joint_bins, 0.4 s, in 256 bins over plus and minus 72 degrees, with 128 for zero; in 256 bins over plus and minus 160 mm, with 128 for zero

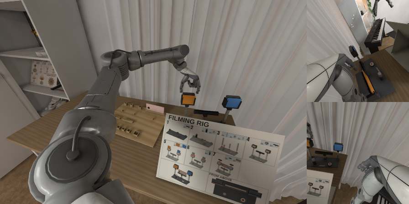R joints 69 57 -33 93 -101 83 -141, 648 -147 320, -10 28 -95, 98 21 -4, 104, tips 9 -10 133, 25 112 135, 7 113 135, -11 113 131. L joints 85 73 -74 77 124 -64 -30, 723 378 247, -9 -8 -99, -64 76 0, 53, tips 11 -3 134, 16 -98 135, 7 -47 80, -11 -43 71. Torso joints 667. Base. Head 46 33. Camera 123 70 586, 58 61 -55, 72 -69 0

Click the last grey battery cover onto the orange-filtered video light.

128 128 128 128 128 128 128 255 128 128 128 128 128 128 128 128 128 128 128 128 128 128 128 128 128 128 128 116 128 125 128 128 133 128 128 128 128 128 128 128 128 128 128 128 128 128
